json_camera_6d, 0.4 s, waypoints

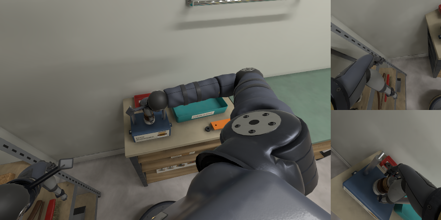R -86 26 703, 0 64 77, -45 -69 57, 65, tips 15 7 124, 21 86 126, 4 87 126, -13 87 122, -27 88 110. L -340 223 443, 0 64 77, 68 56 -47, 96, tips 15 12 123, 21 -106 124, 4 -106 125, -13 -107 122, -28 -104 102. Base. Head -43 50. Camera 684, 0 -64 -77
{"right": {"position": [-0.086, 0.026, 0.703], "rotation": [-0.894, 0.342, -0.289, -0.448, -0.687, 0.572], "gripper": 0.065, "thumb": [0.015, 0.007, 0.124], "index": [0.021, 0.086, 0.126], "middle": [0.004, 0.087, 0.126], "ring": [-0.013, 0.087, 0.122], "little": [-0.027, 0.088, 0.110]}, "left": {"position": [-0.340, 0.223, 0.443], "rotation": [0.731, -0.522, 0.439, 0.682, 0.563, -0.467], "gripper": 0.096, "thumb": [0.015, 0.012, 0.123], "index": [0.021, -0.106, 0.124], "middle": [0.004, -0.106, 0.125], "ring": [-0.013, -0.107, 0.122], "little": [-0.028, -0.104, 0.102]}, "base": [0.000, 0.000, 0.000], "head": [-0.750, 0.876]}

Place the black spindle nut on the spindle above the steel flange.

{"right": {"position": [-0.086, -0.026, 0.640], "rotation": [-0.894, 0.342, -0.289, -0.447, -0.687, 0.572], "gripper": 0.065, "thumb": [0.015, 0.006, 0.124], "index": [0.021, 0.087, 0.125], "middle": [0.004, 0.087, 0.126], "ring": [-0.013, 0.087, 0.122], "little": [-0.027, 0.089, 0.110]}, "left": {"position": [-0.340, 0.223, 0.443], "rotation": [0.731, -0.522, 0.439, 0.682, 0.563, -0.467], "gripper": 0.096, "thumb": [0.015, 0.012, 0.123], "index": [0.021, -0.106, 0.124], "middle": [0.004, -0.106, 0.125], "ring": [-0.013, -0.107, 0.122], "little": [-0.028, -0.104, 0.102]}, "base": [0.000, 0.000, 0.000], "head": [-0.749, 0.876]}
